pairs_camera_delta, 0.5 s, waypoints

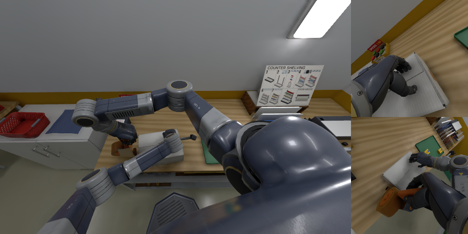R -240 109 565, -30 67 68, 88 -7 46, 16, tips 16 33 124, 20 64 124, 4 63 126, -12 52 118, -17 34 92. L -16 151 731, 0 63 78, 20 76 -62, 52, tips 14 -15 124, 21 -82 126, 4 -83 125, -13 -85 122, -27 -84 111. Base. Head -29 51. Camera 781, 0 -63 -77

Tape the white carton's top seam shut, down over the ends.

R: position x=+10 y=-2 z=+1 rotation rx=+0.9 ry=+4.7 rz=-1.3 grip=-15 thumb thumb_x=+3 thumb_y=+42 thumb_z=-24 index index_x=+0 index_y=-21 index_z=-8 middle middle_x=+0 middle_y=-18 middle_z=-7 ring ring_x=+0 ring_y=-2 ring_z=-1 little little_x=+0 little_y=+0 little_z=+0 | L: position x=+0 y=+7 z=+4 rotation rx=-0.3 ry=-0.3 rz=+0.0 grip=+6 thumb thumb_x=+1 thumb_y=+4 thumb_z=+1 index index_x=+0 index_y=-2 index_z=+0 middle middle_x=+0 middle_y=-1 middle_z=+0 ring ring_x=+0 ring_y=+0 ring_z=+0 little little_x=-1 little_y=-4 little_z=-1 | base forward=+0 left=+0 turn_left=+0.0
